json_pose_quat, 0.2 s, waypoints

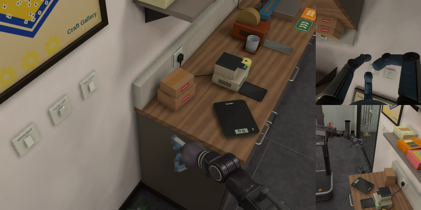R 298 675 1095, 25 80 -55, -88 42 22, 10, tips 0 0 147, 17 9 108, -17 10 108. Camera -251 374 2003, 56 38 -74, 57 -82 0
{"arm": {"position": [0.298, 0.675, 1.095], "rotation": [0.340, -0.425, 0.772, 0.328], "gripper": 0.010, "thumb": [0.000, 0.000, 0.147], "index": [0.017, 0.009, 0.108], "middle": [-0.017, 0.010, 0.108]}}

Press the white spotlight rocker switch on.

{"arm": {"position": [0.245, 0.713, 1.111], "rotation": [0.365, -0.457, 0.730, 0.353], "gripper": 0.009, "middle": [-0.017, 0.010, 0.109]}}
